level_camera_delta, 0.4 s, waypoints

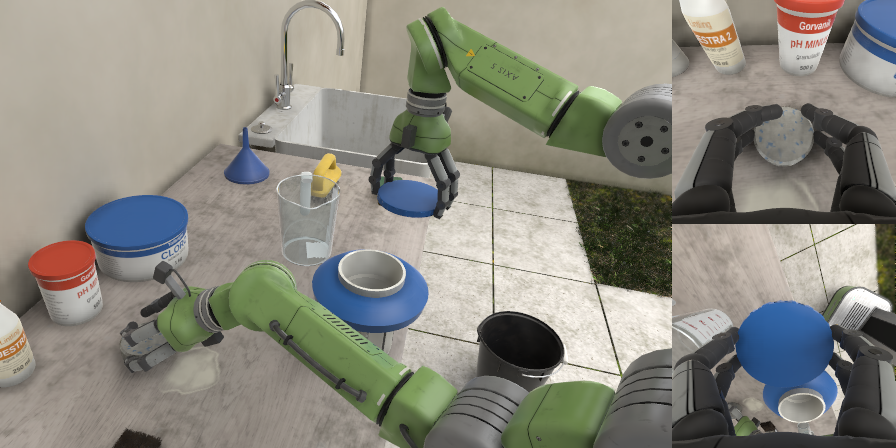R 154 418 758, 0 100 0, 82 0 -58, 97, tips 19 -55 147, 18 58 148, -18 60 147, -18 -59 147. L -260 571 561, -77 57 27, 33 0 94, 19, tips 18 26 144, 18 -10 139, -18 -42 146, -18 43 146. Camera 608, 3 54 84, 100 -6 0

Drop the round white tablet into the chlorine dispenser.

R500500500500500500485t499545493i503435484m503433485r503567484 L500500500500500500543t500513503i500470507m500504500r500493501
